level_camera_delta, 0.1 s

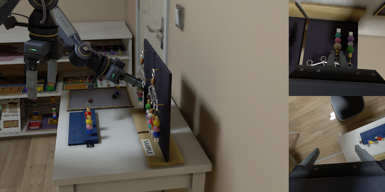R -251 326 855, -12 99 0, 14 2 99, 110. L -19 454 1218, 85 50 14, -16 -1 99, 11. Base. Camera 594, 0 38 92, 100 0 0

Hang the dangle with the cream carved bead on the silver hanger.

R500500500 L502503500500500500489 B500500500
